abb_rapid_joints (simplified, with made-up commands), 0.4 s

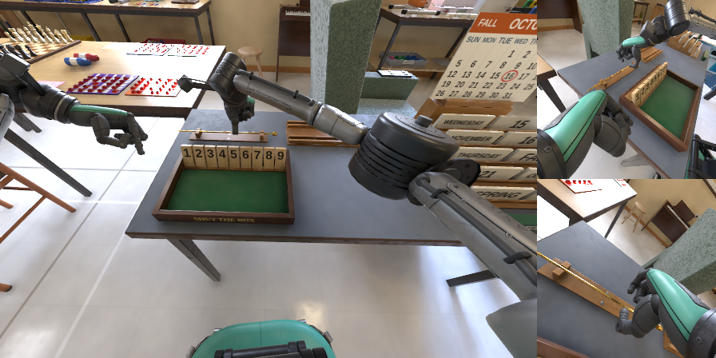R joints 98 2 -77 55 43 -75 61, 718 42 42, 0 0 -100, 99 -10 0, 18, tips 17 24 107, 17 69 108, 7 44 74, -10 40 66, -21 39 59. L joints 68 42 -21 66 97 -102 -10, 573 272 84, -53 -48 -70, -75 65 13, 0, tips 21 -44 81, 18 -48 125, 6 -43 74, -10 -40 66, -22 -39 60. Torso joints 115. Base. Head -5 33. Camera 220 -8 386, 63 -7 -77, -8 -100 3
T_ROB_R: MoveAbsJ [97.9,2.0,-77.1,55.5,42.9,-74.9,60.8], v10, fine, tool0;
T_ROB_R: g_MoveTo 17.5;
T_ROB_R: Set_thumb [16.6,24.0,106.6];
T_ROB_R: Set_index [17.0,69.4,107.6];
T_ROB_R: Set_middle [6.5,43.6,74.0];
T_ROB_R: Set_ring [-9.9,40.1,65.9];
T_ROB_R: Set_little [-21.4,39.3,59.3];
T_ROB_L: MoveAbsJ [67.8,41.9,-20.5,65.8,96.8,-101.6,-10.0], v10, fine, tool0;
T_ROB_L: g_MoveTo 0.0;
T_ROB_L: Set_thumb [21.0,-44.0,80.5];
T_ROB_L: Set_index [17.5,-48.1,124.7];
T_ROB_L: Set_middle [6.2,-43.2,74.3];
T_ROB_L: Set_ring [-9.6,-40.3,66.1];
T_ROB_L: Set_little [-22.0,-38.5,59.8];
Set_torso [114.8];
Set_base [0.0,0.0,0.0];
Set_head [-4.9,32.9];

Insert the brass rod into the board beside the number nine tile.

T_ROB_R: MoveAbsJ [96.6,1.2,-77.5,53.9,42.0,-73.2,60.9], v40, fine, tool0;
T_ROB_R: g_MoveTo 10.1;
T_ROB_R: Set_thumb [17.6,29.0,106.6];
T_ROB_R: Set_index [18.1,64.4,107.6];
T_ROB_R: Set_middle [6.5,42.8,73.2];
T_ROB_R: Set_little [-21.0,39.4,59.0];
T_ROB_L: MoveAbsJ [67.8,41.9,-20.5,65.7,96.8,-101.6,-10.0], v10, fine, tool0;
T_ROB_L: Set_thumb [21.4,-44.3,80.6];
T_ROB_L: Set_index [17.1,-48.1,124.2];
T_ROB_L: Set_middle [6.2,-43.2,74.2];
T_ROB_L: Set_ring [-9.6,-40.4,66.0];
T_ROB_L: Set_little [-22.0,-38.6,59.7];
